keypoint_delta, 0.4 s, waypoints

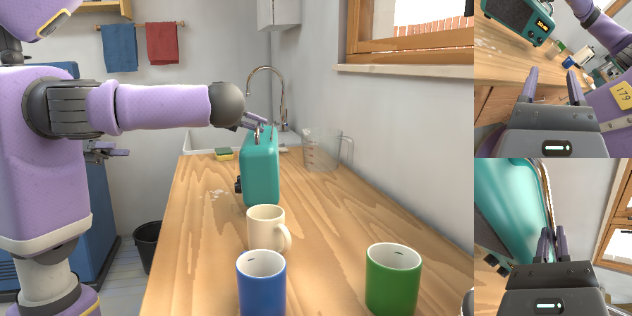R 50 156 830, 92 38 2, 39 -92 -7, 12. L -317 200 839, 94 -1 -34, -29 -54 -79, 45. Camera 372, -2 28 96, 100 6 0

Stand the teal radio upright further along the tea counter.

R428505517505487482496508482 L527537480506480521498497496
